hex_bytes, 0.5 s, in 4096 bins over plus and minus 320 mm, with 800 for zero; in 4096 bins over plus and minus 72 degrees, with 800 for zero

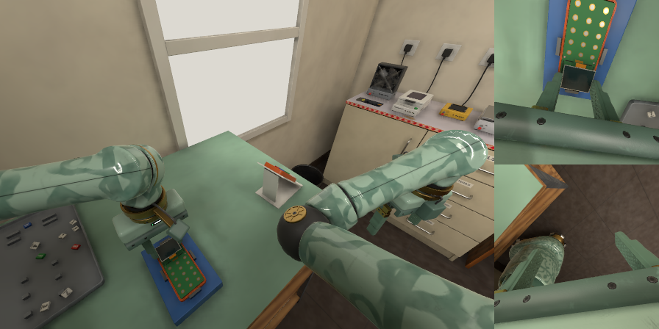R 354 415 280, 0 100 0, 97 0 23, 110. L -173 403 221, -1 100 0, -76 -1 -65, 43. Base. Camera 462, 0 63 77, 100 0 0

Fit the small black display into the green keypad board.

8008008008008008000008047F38198028067F9B3B800800800
